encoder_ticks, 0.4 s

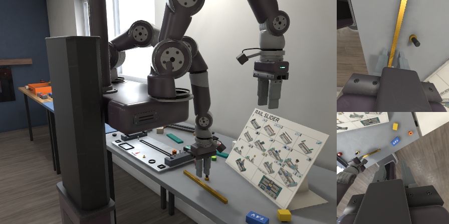R joints 34 14 0 133 0 32 -13, 301 -350 396, 1 0 -100, -35 -94 0, 38. L joints -48 62 35 75 0 9 130, 306 -85 65, 0 0 -100, 99 -14 0, 26. Torso joints 907. Base. Camera -408 -779 567, 60 76 -24, 79 -62 -1
2430,2209,2048,3565,2048,2413,1899,38,1501,2754,2444,2898,2049,2146,3526,26,907,0,0,2048

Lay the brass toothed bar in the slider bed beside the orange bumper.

2430,2208,2048,3566,2048,2412,1898,38,1503,2859,2431,2814,2047,2131,3521,26,907,0,0,2048
